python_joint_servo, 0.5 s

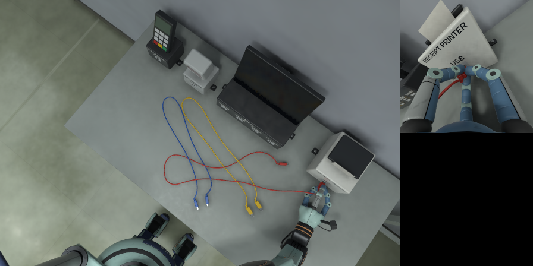R joints 41 66 86 127 68 0, 628 -332 43, 98 12 -16, -11 -38 -92, 4, tips 0 -12 145, 5 2 143, -11 6 145. Torso joints 308. Base. Camera 378 12 1199, 12 12 -99, 61 -79 -2
arm.servo_j([0.717, 1.156, 1.509, 2.221, 1.190, -0.008])
arm.gripper.move(0.004)
arm.move_thumb(0.000, -0.012, 0.145)
arm.move_index(0.005, 0.002, 0.143)
arm.move_middle(-0.011, 0.006, 0.145)
torso.move(0.308)
base.move(0.000, 0.000, 0.000)

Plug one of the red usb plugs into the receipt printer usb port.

arm.servo_j([0.707, 1.172, 1.471, 2.226, 1.170, 0.008])
arm.gripper.move(0.022)
arm.move_thumb(-0.002, 0.014, 0.128)
arm.move_index(-0.015, -0.008, 0.126)
arm.move_middle(0.018, -0.018, 0.116)
